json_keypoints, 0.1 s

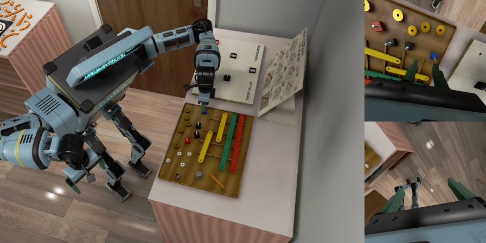R 394 -338 235, 0 0 -100, 0 -100 0, 110. L 466 273 104, -2 0 -100, -46 89 0, 37. Base. Camera 994 -494 1239, -39 45 -80, 78 62 -4
{"right": {"points": [394.3, -337.9, 355.5, 394.3, -273.0, 235.4, 394.2, -403.0, 235.6]}, "left": {"points": [467.5, 273.5, 223.8, 452.7, 298.5, 103.9, 478.6, 247.9, 103.6]}, "base": [0.0, 0.0, 0.000]}

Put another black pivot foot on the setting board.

{"right": {"points": [394.2, -338.0, 355.8, 394.2, -273.0, 235.8, 394.2, -403.0, 235.8]}, "left": {"points": [475.2, 226.7, 210.8, 460.8, 251.0, 90.7, 487.6, 200.8, 90.9]}, "base": [-0.3, 0.1, 0.000]}
